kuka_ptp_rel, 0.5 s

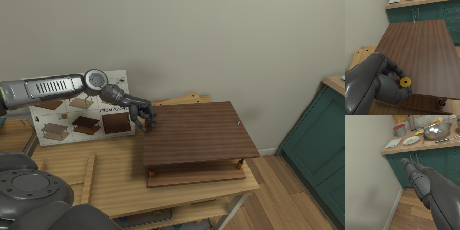R joints 28 48 -19 129 25 -76 107, 505 -233 783, 58 58 -57, 70 -71 0, 30, tips 56 104 74, 26 144 97, 5 153 102, -18 145 97, -40 122 85. L joints 42 93 -55 110 128 -45 -20, 360 337 693, -17 -43 -89, -89 44 -5, 9, tips 19 -31 124, 16 -65 126, 6 -45 63, -10 -43 56, -22 -42 51. Torso joints 371. Base. Head 32 43. Camera 62 45 1129, 62 39 -68, 53 -85 0

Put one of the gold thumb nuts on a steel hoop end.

L: PTP_REL {A1 3.84, A2 -10.98, A3 3.43, A4 -11.05, A5 -0.52, A6 -21.82, A7 -12.71}
L: GRIP(0.0)
L: SET_thumb({thumb_x -1.6, thumb_y 0.1, thumb_z 0.0})
